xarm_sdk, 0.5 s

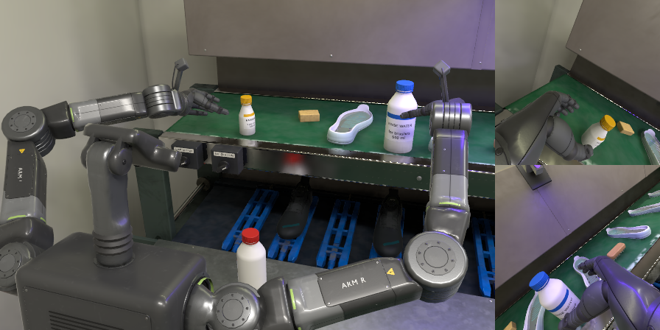R 644 -496 434, 71 58 -39, 63 -77 0, 96, tips 15 -12 123, 21 106 124, 4 106 125, -13 107 122, -28 104 102. L 670 45 394, 55 -70 -46, -78 -62 0, 74, tips 15 -2 124, 21 -92 126, 4 -92 125, -12 -92 122, -27 -92 108. Camera -506 -449 854, 84 30 -45, 32 -95 -4
right.set_servo_cartesian([643.7, -496.1, 434.1, -179.8, -66.9, 39.1])
right.set_gripper_position(850)
right.move_thumb(15.3, -12.1, 123.0)
right.move_index(20.9, 105.8, 124.2)
right.move_middle(3.6, 106.1, 125.4)
right.move_ring(-12.9, 106.9, 121.9)
right.move_little(-27.9, 104.0, 102.4)
left.set_servo_cartesian([670.0, 45.4, 393.6, 179.8, -62.9, -51.2])
left.set_gripper_position(659)
left.move_thumb(15.2, -2.4, 124.1)
left.move_index(21.0, -91.7, 125.6)
left.move_middle(3.9, -91.8, 125.3)
left.move_ring(-12.4, -92.4, 121.5)
left.move_little(-26.9, -92.1, 108.1)

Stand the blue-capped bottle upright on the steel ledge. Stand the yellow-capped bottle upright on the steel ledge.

right.set_servo_cartesian([664.9, -478.2, 421.1, -179.9, -66.9, 39.2])
right.move_thumb(15.3, -12.8, 122.9)
right.move_index(20.8, 105.4, 124.4)
right.move_middle(3.6, 105.6, 125.3)
right.move_little(-27.7, 104.0, 102.5)
left.set_servo_cartesian([684.6, 24.5, 380.1, 179.8, -62.9, -51.3])
left.set_gripper_position(665)
left.move_thumb(15.3, -1.7, 124.0)
left.move_index(20.9, -92.1, 125.0)
left.move_middle(3.6, -92.3, 125.3)
left.move_ring(-12.5, -92.2, 121.6)
left.move_little(-27.6, -94.6, 107.4)
